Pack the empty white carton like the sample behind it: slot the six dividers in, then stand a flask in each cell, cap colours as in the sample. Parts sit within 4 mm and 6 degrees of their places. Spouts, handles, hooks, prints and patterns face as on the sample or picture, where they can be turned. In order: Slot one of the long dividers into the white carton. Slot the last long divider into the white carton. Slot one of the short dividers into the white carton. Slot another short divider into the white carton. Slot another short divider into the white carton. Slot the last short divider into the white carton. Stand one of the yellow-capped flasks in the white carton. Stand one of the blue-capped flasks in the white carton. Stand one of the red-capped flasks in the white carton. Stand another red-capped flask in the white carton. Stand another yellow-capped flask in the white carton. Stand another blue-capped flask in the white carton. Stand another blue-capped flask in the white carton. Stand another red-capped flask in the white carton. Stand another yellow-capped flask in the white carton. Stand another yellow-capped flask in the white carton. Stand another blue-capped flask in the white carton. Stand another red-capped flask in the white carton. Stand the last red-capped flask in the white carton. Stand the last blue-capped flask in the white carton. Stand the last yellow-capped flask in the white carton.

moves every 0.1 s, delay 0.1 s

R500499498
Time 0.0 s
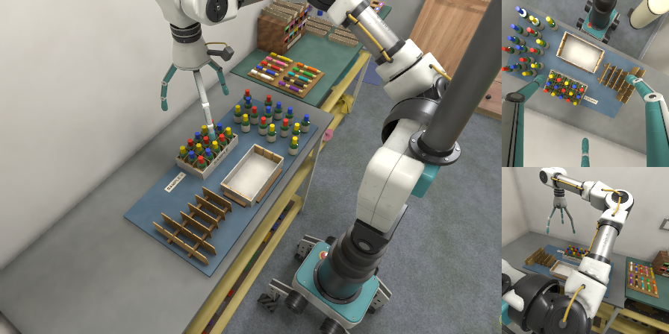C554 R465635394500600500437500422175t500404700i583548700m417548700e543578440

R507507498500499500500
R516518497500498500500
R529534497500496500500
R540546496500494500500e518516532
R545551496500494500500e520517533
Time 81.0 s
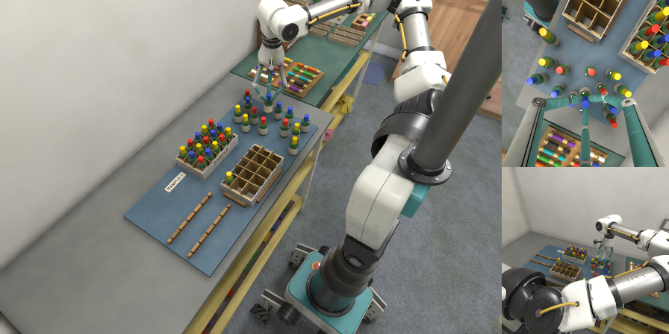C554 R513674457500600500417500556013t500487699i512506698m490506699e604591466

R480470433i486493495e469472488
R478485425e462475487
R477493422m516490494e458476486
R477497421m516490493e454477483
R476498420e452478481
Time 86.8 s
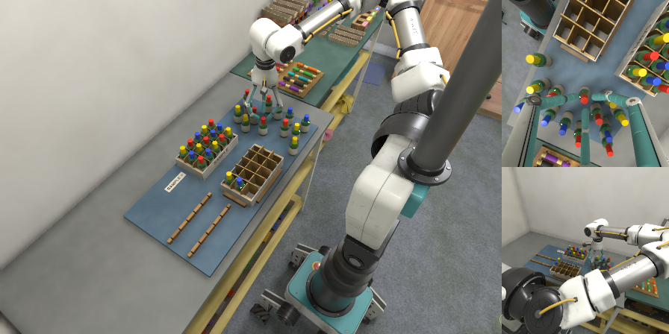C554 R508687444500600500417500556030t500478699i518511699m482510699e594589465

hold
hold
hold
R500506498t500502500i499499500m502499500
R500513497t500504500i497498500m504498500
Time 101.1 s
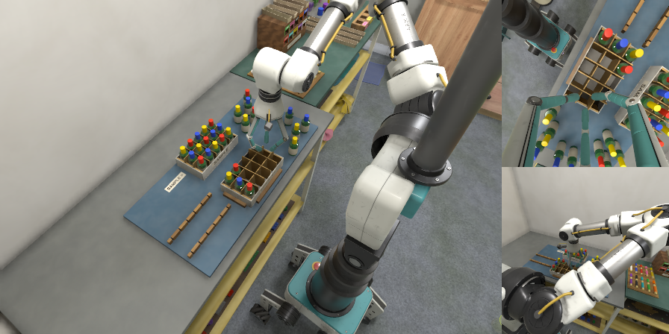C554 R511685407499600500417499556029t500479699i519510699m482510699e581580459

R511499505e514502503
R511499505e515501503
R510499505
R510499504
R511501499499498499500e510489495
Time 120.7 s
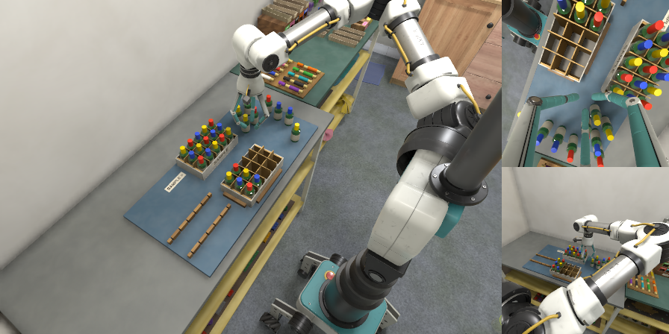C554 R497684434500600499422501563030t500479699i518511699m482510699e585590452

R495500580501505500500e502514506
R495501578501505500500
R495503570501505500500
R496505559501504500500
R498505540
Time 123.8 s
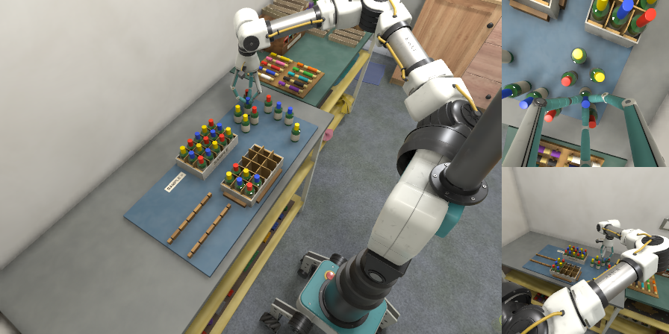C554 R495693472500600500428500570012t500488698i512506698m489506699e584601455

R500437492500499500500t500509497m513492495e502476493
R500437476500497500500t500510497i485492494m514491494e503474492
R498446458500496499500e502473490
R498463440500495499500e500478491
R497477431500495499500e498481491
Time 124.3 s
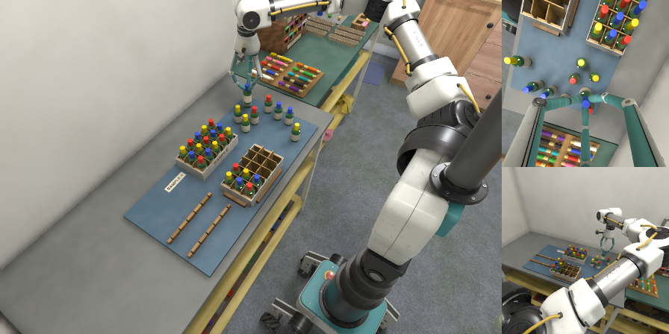C554 R495673467500600500427500568012t500488698i511506698m490506699e586592453

R497488425500494500500e495485492
R496494423500494500500e493486491
R496497422499494500500e487488490
R497498421499495500500e484487488
R496499421499495500500
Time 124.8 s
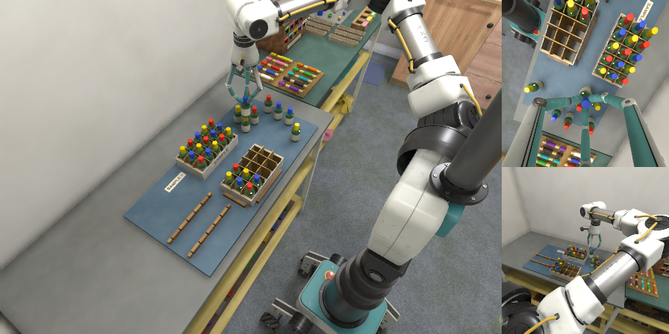C554 R493668440500600501422499563012t500488698i511506698m490506699e584585449

R497499421499495500500
R497504422499495500500
R497509425499495500500
R498519438e473498486
R498525453
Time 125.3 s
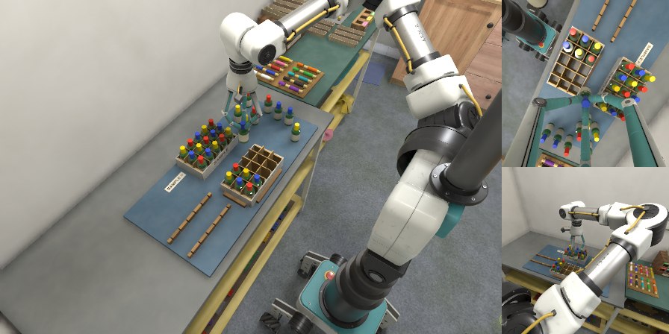C554 R491669412500600500418500557012t500488698i511506698m490506699e576580444

R499522471
hold
Ri486492495m514492495
hold
hold
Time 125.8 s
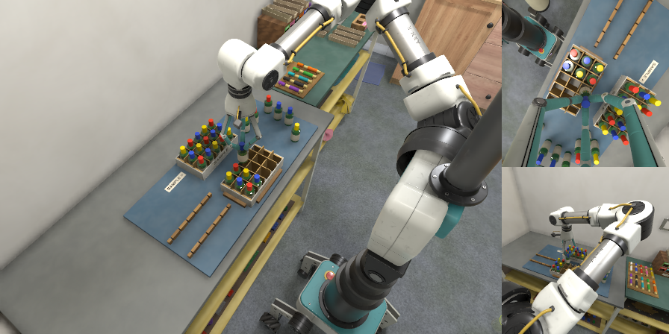C554 R491676400500600500417500556012t500488698i511506698m490506699e570580441

hold
Rt500509497i487492495m513493494
Rt500508497i488493495m513493495
R501499499m512493495
hold
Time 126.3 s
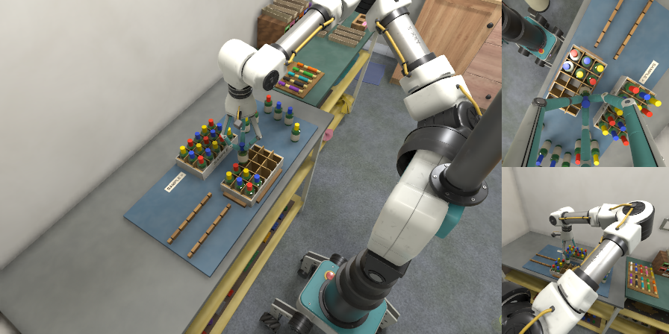C554 R491676400500600499417500556012t500488698i512506699m490506699e570581441

Rt500509497i487493495m513493495
R500499499t500510497i486492494m514492494
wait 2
R500500499
R500502499
R500506499
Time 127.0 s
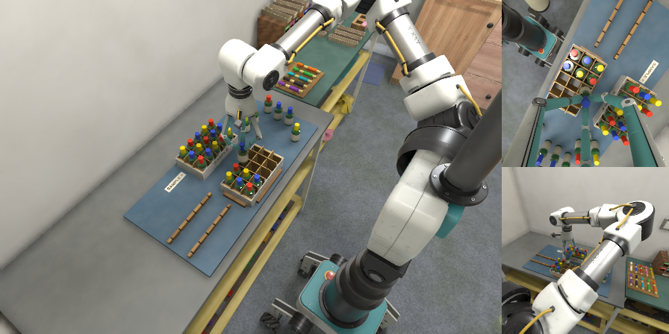C554 R491676400500600500417500556012t500488698i512506699m490506699e570581441

R501511499
R501521499
R501530498
R500534498500500501500
R500533498e493515504
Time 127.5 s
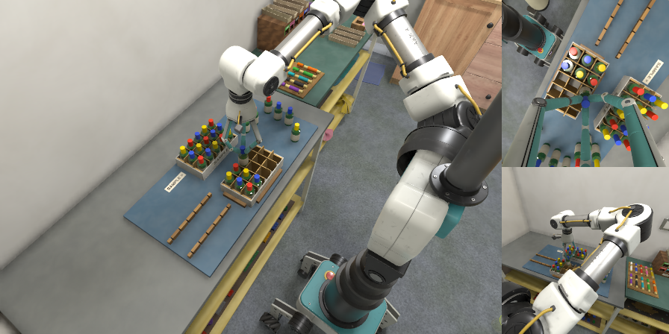C554 R491682400500600500417500556012t500488698i512506699m490506699e569583442

R500527498t500509497i487493495m513492495
R500518499
R500510498
R500505499
hold
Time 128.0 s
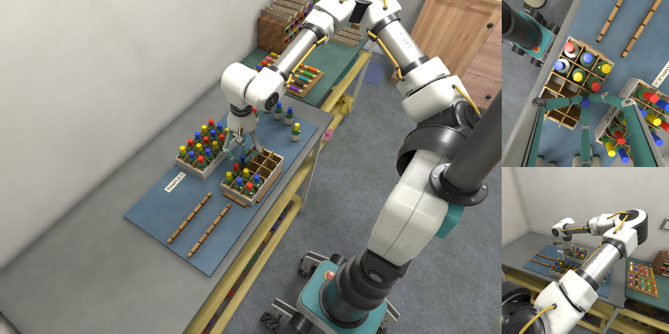C554 R491692400499600499417500556012t500488698i512506699m490506699e566588443

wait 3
R500499499t500507498i490495496m510494496
R500498499t500502499i496498499m503498499
Rt500499500i501500500m499500500
R500497499t500499500i501501500m499501500
R500491498t500499500i502501500m499501500
R501484501t500498500i502501500m498501500
R503479515t500495500i504502500m495503500
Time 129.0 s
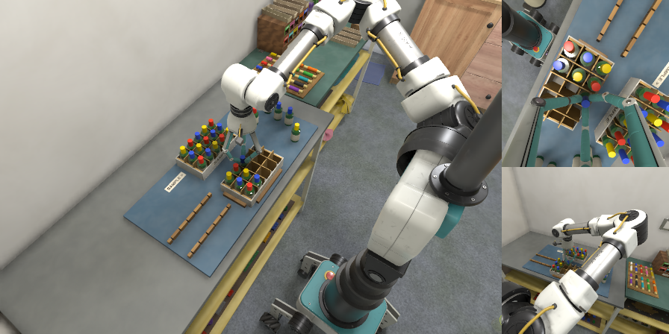C554 R491692400499600499417500556016t500486699i514507699m488507699e566588443

R506478532t500495500i504503500m495503500
R509483550m496502500e531501516
R511489562t500498501e534505518
R512494568501500499500e534508518
R513497571e534511518
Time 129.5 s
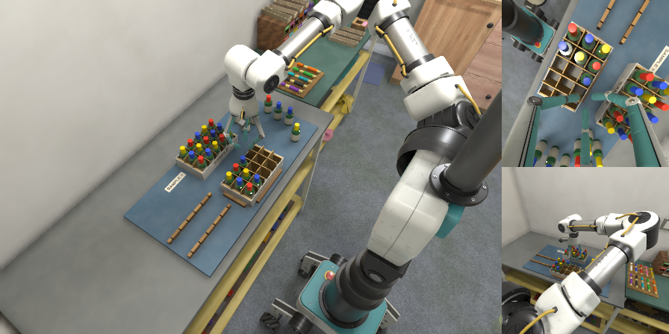C554 R493685415499600499417500556029t500480699i518510699m482510699e578587448

R513498572t500499500e529513516
R513499572e528514515
R513500572i500501501e524514513
R512501571e523515512
R511504564e516515510
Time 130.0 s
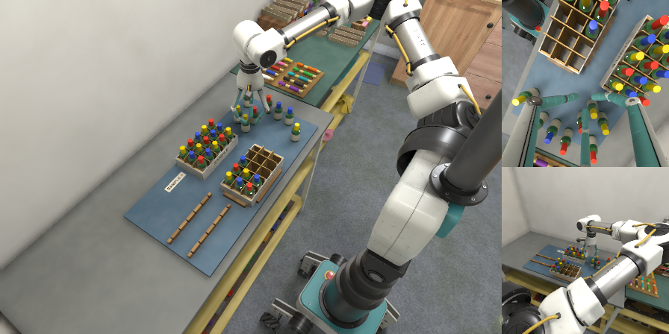C554 R498685439500600499417500556030t500478700i518510699m482510699e586591453

R510506552e511514508
R507505534e507509505
R504503518
hold
hold
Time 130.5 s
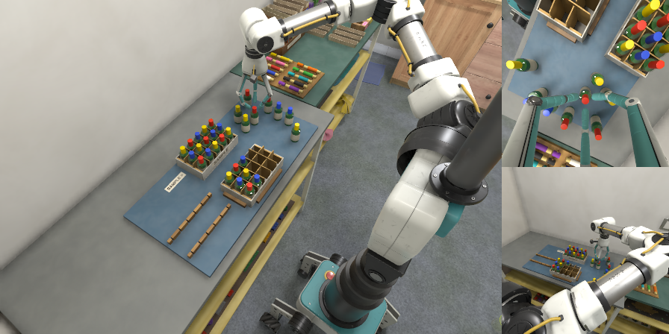C554 R501687459500600500417500556030t500478700i518511700m482510699e591595455

hold
hold
R500506498t500503500i497498500m502499501
R499513497t500505500i495497500m504498501
R499518497t500505500i495497500m504498500
R499517498t500505500i496497500m505497500
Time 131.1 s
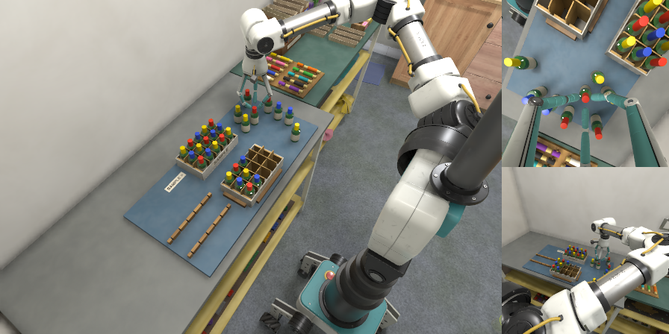C554 R501688459500600500417500556025t500481700i516510700m484509700e591595456

R500512498t500503499i496497498m504497498
R501507499t500508497i490494496m511494496
Rt500501499i498499499m502499499
Rt500505499i494497498m507496498
Rt500510498i487493496m513492496
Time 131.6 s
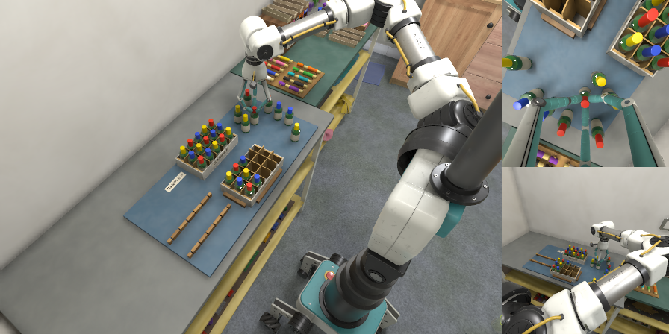C554 R501693459500600500417500556014t500486698i511506699m488507699e591598456

R500499499t500516495i480489492m520488492
R500487499
R500471499t500513495i483490493m517490493
R500450499t500509497i488493495m513493495e505480494
R501434496t500506498i491495497m509494497e505472491
R500429485
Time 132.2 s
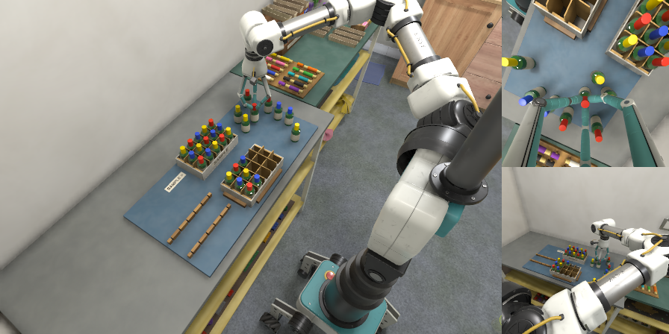C554 R501687459500600500417500556012t500488699i510506699m489506699e591596456

R500433472t500507498i489494496m511493496
R499448454t500508497m513493495
R499464439i488493495
R498479428500500499500m512493495e491480488
R498489423e487481487
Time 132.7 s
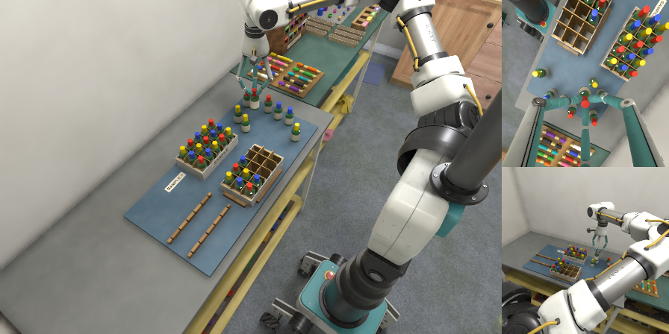C554 R500664446500600500417499556012t500487698i510506699m489507699e592583451

R498495421t500509497i487493495m513492494e484482486
R499498420t500510497i486493495m514491494e481483485
R499500420e479484484
R499503421i486492494m515491494e476485483
R499512424e473489483
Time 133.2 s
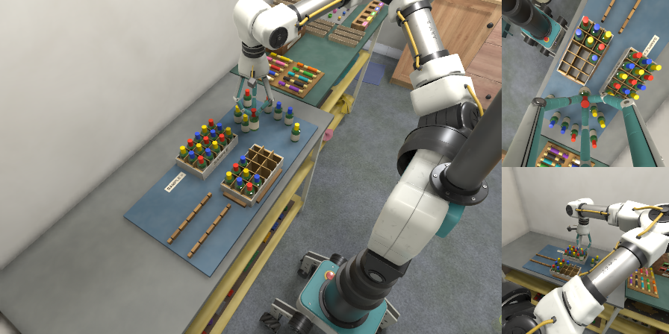C554 R499663420500600501417500556012t500487698i510506699m489506699e586577446

R499522430i487493495m514492495
R499534447
R499538465
R500530482
R501518492
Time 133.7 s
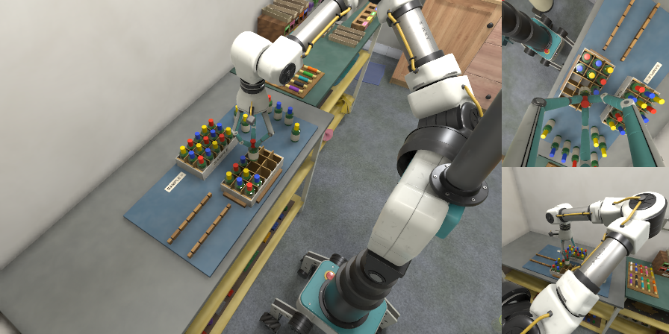C554 R498671396501600501417500556012t500487698i510506699m489506699e575575440

Rt500509498i488494496m513493495
Rt500508498m512493495
hold
Rt500507498i490495496m510493496
R500499498t500505498i492496497m509495497
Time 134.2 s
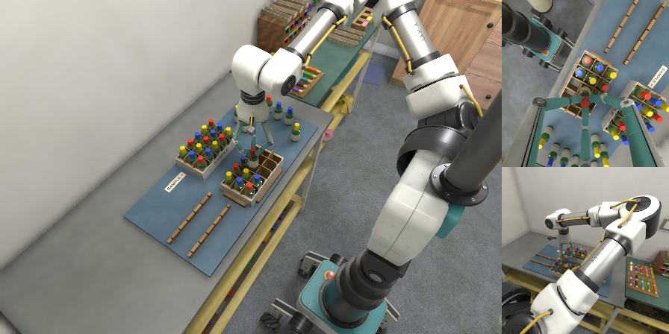C554 R499676395500600500417500556012t500487699i510506699m489506699e573577440

R500500498i493496497m508495497
R499501498t500504498i493497497m507496497
R499505498t500505499m508496497
R500511498t500507498i491496497m510494496
R500521498t500509497i488494495m513492494e494508502
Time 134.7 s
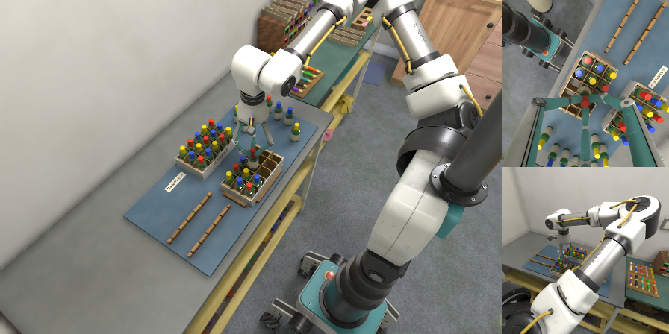C554 R498677395500600500417500556013t500487699i510506699m489506699e573577440

R500530498m513493495e492511503
R500534499t500508498i489494496m512493496
R500533499i488494496
R501526499m513492495
R500518498i489494496m512493495
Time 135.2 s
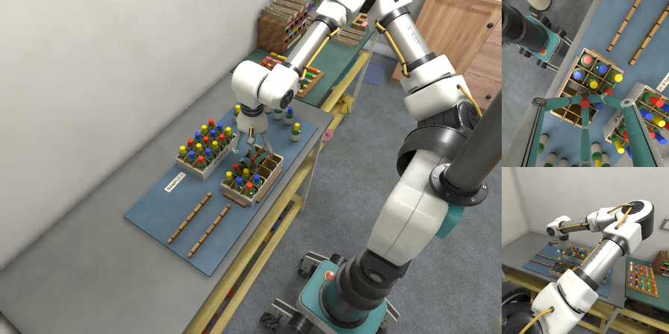C554 R498687394501600500417500556012t500487699i510506699m489506699e570581441

R500510498t500506498i491495497m510494496
Rt500505498i493496497m509495496
Ri493497498m508496497
Rt500505499i494497498m507496498
Rt500507498i491496497m509495497
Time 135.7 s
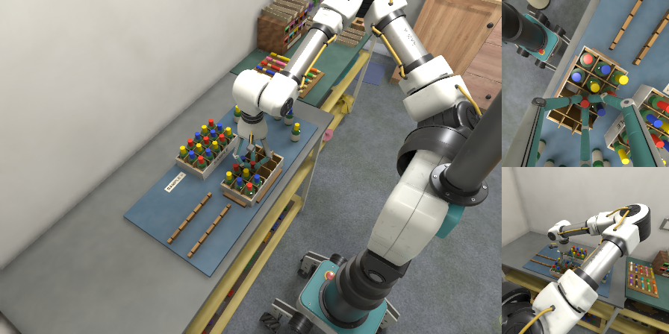C554 R498692394500600500417500556013t500487699i510506699m489506699e568583442

Rt500508498i490495496m511494496
Rt500506498i492496497m508496497
Rt500502499i498499499m503499499
R500499499t500499500i501500500m499500500
Rt500498500i501501500m499501500
R500498499t500498500i502501500m498501500
R500491499t500497500i502501500m498501500
R502484501t500495500i506503500m495503500
R511479511i505503500
R523480523i504503500e536492513
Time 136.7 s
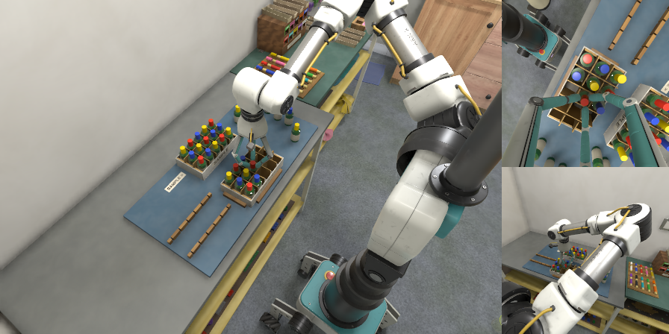C554 R498689395500600500417500556024t500481699i516509699m484509699e569583442

R535484536t500499500
R543489544m499501500
R547494548
R549497550e568511523
R549499551
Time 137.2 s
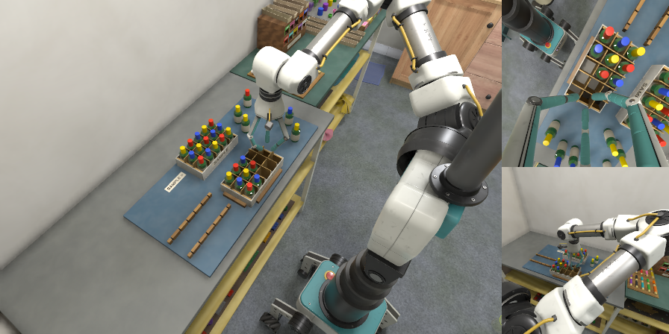C554 R512685409500600500417500556030t500479699i518511699m481511699e586582448

R549499551
R549500551
R548501550e567524510
R543504544e560528508
R536506536e551534508
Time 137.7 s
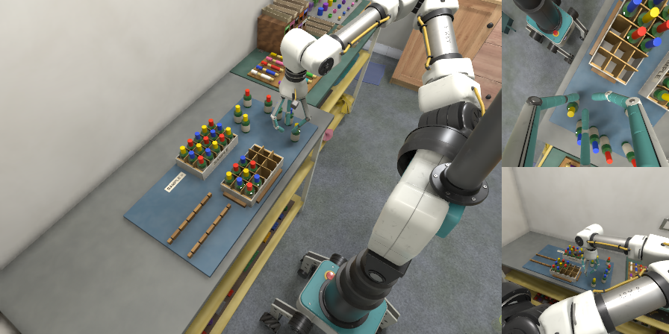C554 R530685429500600500417500556030t500479699i518511699m481511699e613588455

R523506523
R513504512
hold
R501499500
hold
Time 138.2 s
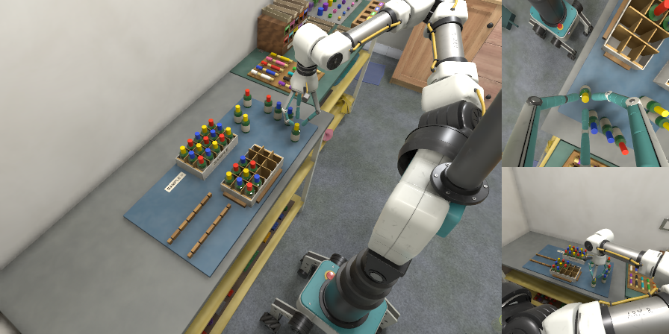C554 R538687437500600500417500556030t500479699i518511699m481511699e626597457

hold
R500506499t500502500i498499500m502499500
R500513498t500504500i496498500m504498500
R500518498m504498500
R500517498t500504500i497498500m504498500
R500513498t500504500i497498500m504498500
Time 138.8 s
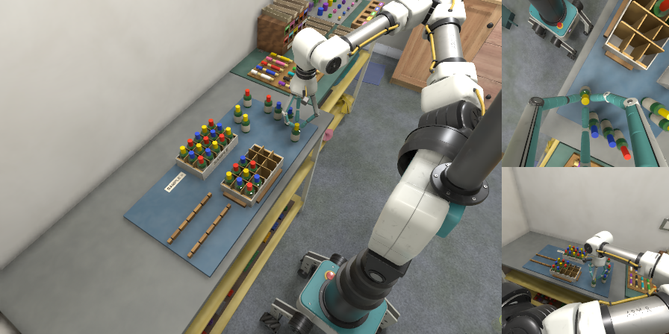C554 R538691437500600500417500556022t500483699i515509699m485509699e625598457

Rt500499500i500499500m501500500
R500503499t500504499i494496498m506496498
Rt500511497i486492495m514492495
Rt500517494i480489491m520488491
R500497499i481489492
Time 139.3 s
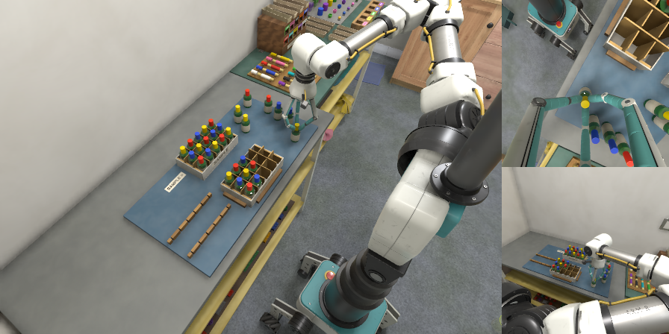C554 R538693437500600500417500556012t500487699i511506698m490506699e624600458

R500486499t500513495m518489492
R499472497
R494459488e499481494
R486452477t500513495
R476458462
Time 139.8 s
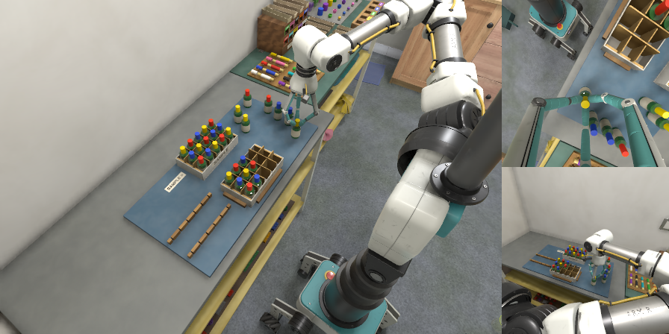C554 R537686436500600500417500556012t500488698i511506698m490506698e625598457

R469468450
R464481442e447470490
R462490439e443472488
R461495437e439475485
R460497437e437479482
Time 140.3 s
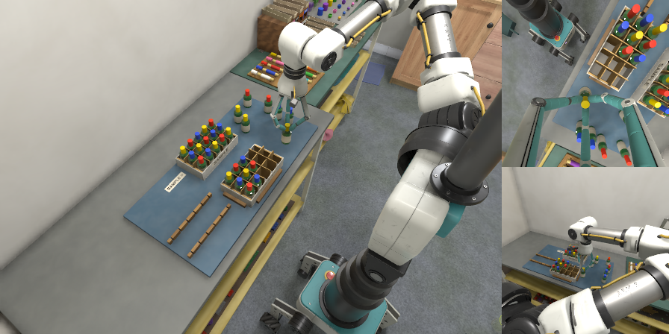C554 R525676417500600501417500556012t500488698i511506698m490506698e609585453

R461499437e437484480
R461499438e439487478
R466499444e446489477
R471499452e455492479
R481499467e472495486
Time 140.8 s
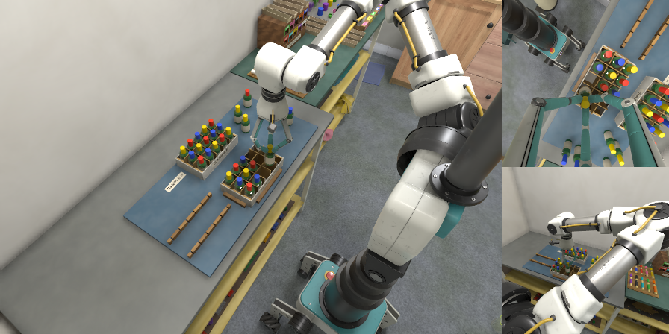C554 R510676395501600501417500556012t500488698i511506698m490506698e584577445

R490499481
hold
hold
hold
hold
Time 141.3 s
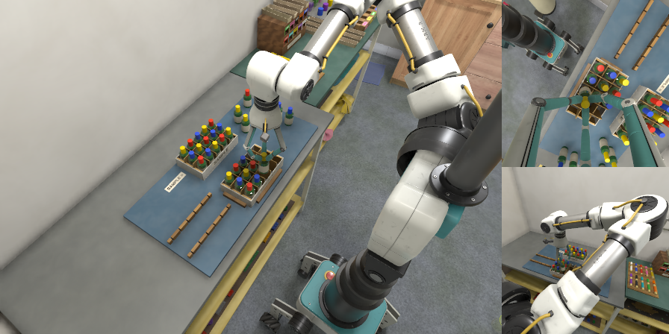C554 R507676389500600500417500556012t500488698i511506698m490506698e576576441

R500500499500500501500
R500503499
R500507499
R500512499
R500521499501500500500
R500530498
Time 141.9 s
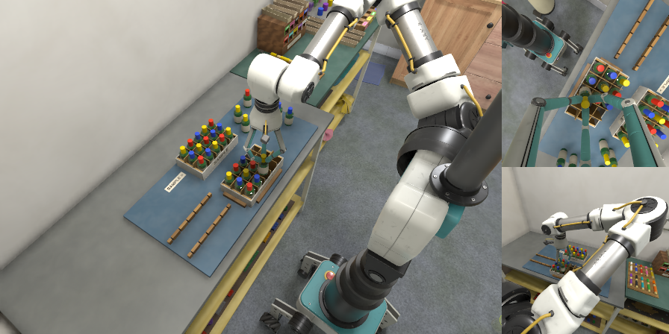C554 R507679389500600500417500556012t500488698i511506698m490506698e576577442

R500534498
R500534498
R500526499e492512503
R500519499e495508502
R500510499
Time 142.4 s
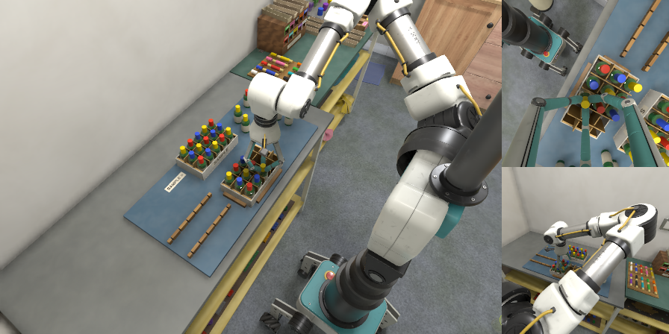C554 R506690389500600501417499556012t500488698i511506698m490506698e572582443

hold
hold
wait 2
Rt500506498i491494496m510494496
R501498499t500501500i500500501m500500501
Rt500499500i501501500m499501500
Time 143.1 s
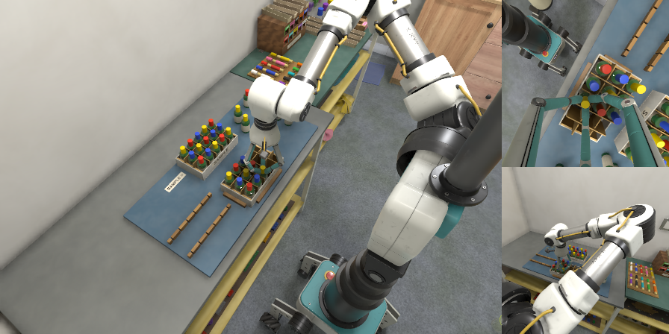C554 R506692389500600501417499556012t500487698i511506698m490506698e571583443

R501497498t500499500i501501500m499501500
R500491498t500498499i501501499m498501499
R499484501t500498500i502501500
R496478515t500497500i503501500m497501500
R492477532t500497501i504502501m496502501
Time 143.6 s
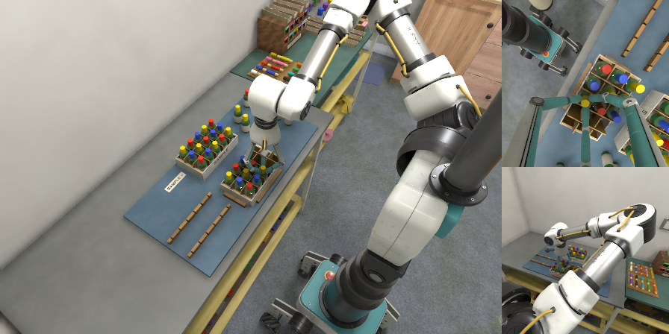C554 R506691389500600501417499556018t500484698i513508698m487508698e572582443

R488482550t500497501
R485488562m497502501e526510517
R484494569t500498500i501501500m498501500e522513516
R483497571t500498500i501501500e518514514
R483498572i501501500e513515512
